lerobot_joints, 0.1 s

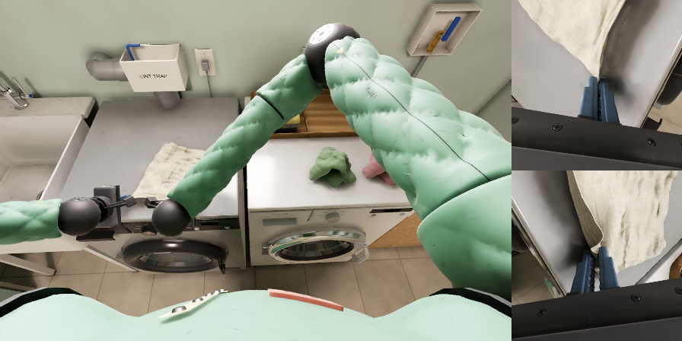R joints 83 -6 -126 116 -143 89 47, 483 202 25, 62 0 -79, 79 0 62, 8. L joints 73 84 -125 135 0 -51 3, 484 420 26, 61 0 -79, -79 0 -61, 2. Torso joints 826. Base. Head 0 56. Camera 132 8 722, 55 0 -83, 0 -100 1
{"right_j1.pos": 83.2, "right_j2.pos": -5.8, "right_j3.pos": -126.4, "right_j4.pos": 115.8, "right_j5.pos": -142.9, "right_j6.pos": 88.8, "right_j7.pos": 47.3, "right_grip.pos": 7, "left_j1.pos": 73.0, "left_j2.pos": 83.5, "left_j3.pos": -124.5, "left_j4.pos": 135.4, "left_j5.pos": 0.5, "left_j6.pos": -50.9, "left_j7.pos": 3.4, "left_grip.pos": 2, "t1.pos": 825.6, "forward.pos": 0.0, "left.pos": 0.0, "turn_left.pos": 0.0, "pan.pos": 0.1, "tilt.pos": 56.0}

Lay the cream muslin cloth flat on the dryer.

{"right_j1.pos": 83.3, "right_j2.pos": -5.8, "right_j3.pos": -126.2, "right_j4.pos": 115.8, "right_j5.pos": -142.7, "right_j6.pos": 88.8, "right_j7.pos": 47.2, "right_grip.pos": 14, "left_j1.pos": 73.0, "left_j2.pos": 83.5, "left_j3.pos": -124.6, "left_j4.pos": 135.4, "left_j5.pos": 0.3, "left_j6.pos": -50.9, "left_j7.pos": 3.5, "left_grip.pos": 0, "t1.pos": 825.6, "forward.pos": 0.0, "left.pos": -0.2, "turn_left.pos": 0.0, "pan.pos": 0.1, "tilt.pos": 56.0}
